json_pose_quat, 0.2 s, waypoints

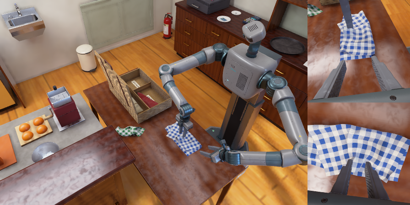R 567 -27 70, 0 -1 -100, 0 100 -1, 30. L 552 188 114, -2 -74 -67, -100 3 0, 61. Base. Camera 1289 669 1403, -39 -58 -71, -82 57 -1
{"right": {"position": [0.567, -0.027, 0.070], "rotation": [0.000, 0.000, -1.000, 0.004], "gripper": 0.030}, "left": {"position": [0.552, 0.188, 0.114], "rotation": [0.291, 0.637, -0.656, 0.283], "gripper": 0.061}, "base": [0.000, 0.000, 0.000]}

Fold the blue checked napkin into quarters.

{"right": {"position": [0.573, -0.030, 0.073], "rotation": [0.000, 0.000, -1.000, 0.003]}, "left": {"position": [0.554, 0.183, 0.113], "rotation": [0.291, 0.635, -0.657, 0.283], "gripper": 0.058}, "base": [0.000, -0.001, 0.000]}
